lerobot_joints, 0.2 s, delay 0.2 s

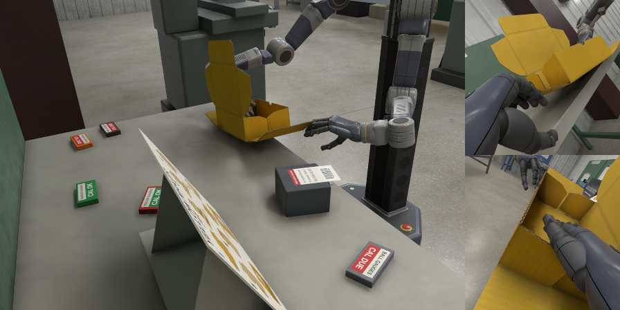R joints 12 52 -20 28 75 -90 -92, 559 -84 808, -15 38 -91, 8 93 37, 28, tips 54 104 74, 27 141 101, 5 154 102, -17 145 98, -40 123 85. L joints 38 16 7 74 78 -97 -92, 468 276 846, 43 -54 -72, -45 57 -69, 42, tips 16 -26 125, 21 -79 127, 4 -87 126, -12 -91 122, -28 -93 108. Torso joints 573. Base. Camera 1118 1177 1380, -33 -82 -46, -91 40 -6
{"right_j1.pos": 11.5, "right_j2.pos": 51.9, "right_j3.pos": -20.1, "right_j4.pos": 27.7, "right_j5.pos": 74.8, "right_j6.pos": -89.9, "right_j7.pos": -91.8, "right_grip.pos": 29, "right_thumb_x.pos": 53.5, "right_thumb_y.pos": 104.1, "right_thumb_z.pos": 74.2, "right_index_x.pos": 26.6, "right_index_y.pos": 140.6, "right_index_z.pos": 100.6, "right_middle_x.pos": 4.6, "right_middle_y.pos": 153.5, "right_middle_z.pos": 101.7, "right_ring_x.pos": -17.4, "right_ring_y.pos": 144.8, "right_ring_z.pos": 97.8, "right_little_x.pos": -40.0, "right_little_y.pos": 123.4, "right_little_z.pos": 84.9, "left_j1.pos": 38.4, "left_j2.pos": 15.7, "left_j3.pos": 7.2, "left_j4.pos": 74.1, "left_j5.pos": 78.4, "left_j6.pos": -96.7, "left_j7.pos": -91.6, "left_grip.pos": 44, "left_thumb_x.pos": 16.0, "left_thumb_y.pos": -25.6, "left_thumb_z.pos": 125.5, "left_index_x.pos": 20.9, "left_index_y.pos": -79.2, "left_index_z.pos": 126.9, "left_middle_x.pos": 4.3, "left_middle_y.pos": -86.9, "left_middle_z.pos": 125.6, "left_ring_x.pos": -12.5, "left_ring_y.pos": -91.3, "left_ring_z.pos": 121.7, "left_little_x.pos": -27.5, "left_little_y.pos": -93.5, "left_little_z.pos": 107.6, "t1.pos": 573.4, "forward.pos": 0.0, "left.pos": 0.0, "turn_left.pos": 0.0}

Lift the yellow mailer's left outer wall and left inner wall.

{"right_j1.pos": 10.1, "right_j2.pos": 53.0, "right_j3.pos": -20.3, "right_j4.pos": 22.2, "right_j5.pos": 74.7, "right_j6.pos": -89.7, "right_j7.pos": -92.9, "right_grip.pos": 29, "right_thumb_x.pos": 53.8, "right_thumb_y.pos": 104.5, "right_thumb_z.pos": 74.5, "right_index_x.pos": 26.4, "right_index_y.pos": 143.1, "right_index_z.pos": 97.2, "right_middle_x.pos": 4.6, "right_middle_y.pos": 152.6, "right_middle_z.pos": 102.5, "right_ring_x.pos": -17.4, "right_ring_y.pos": 145.0, "right_ring_z.pos": 97.6, "right_little_x.pos": -40.0, "right_little_y.pos": 122.4, "right_little_z.pos": 85.9, "left_j1.pos": 34.5, "left_j2.pos": 27.3, "left_j3.pos": 1.2, "left_j4.pos": 76.6, "left_j5.pos": 70.1, "left_j6.pos": -102.3, "left_j7.pos": -79.9, "left_grip.pos": 70, "left_thumb_x.pos": 15.0, "left_thumb_y.pos": -6.1, "left_thumb_z.pos": 124.7, "left_index_x.pos": 20.9, "left_index_y.pos": -87.6, "left_index_z.pos": 125.8, "left_middle_x.pos": 3.8, "left_middle_y.pos": -87.3, "left_middle_z.pos": 125.6, "left_ring_x.pos": -12.5, "left_ring_y.pos": -85.4, "left_ring_z.pos": 121.7, "left_little_x.pos": -27.4, "left_little_y.pos": -89.2, "left_little_z.pos": 108.9, "t1.pos": 572.5, "forward.pos": 0.0, "left.pos": 0.1, "turn_left.pos": 0.0}
